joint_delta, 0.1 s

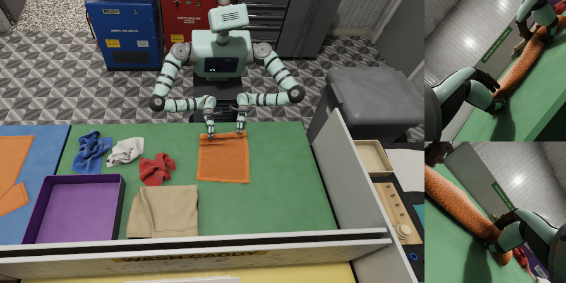R joints 70 40 -88 128 30 -134 146, 487 -73 822, 64 -7 -76, 77 2 64, 26, tips 13 22 104, 18 61 105, 4 61 105. L joints 82 50 -106 137 19 -120 150, 460 91 820, 64 -7 -77, -74 19 -64, 24, tips 13 -24 103, 18 -59 105, 4 -60 105. Torso joints 161. Base. Camera 1321 -165 1953, -58 7 -81, 6 100 5

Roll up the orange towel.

R498500495494478503501496t500501500i500498500m500499500 L493497501492483495497498t500500500i500501500m500502500 B500500500
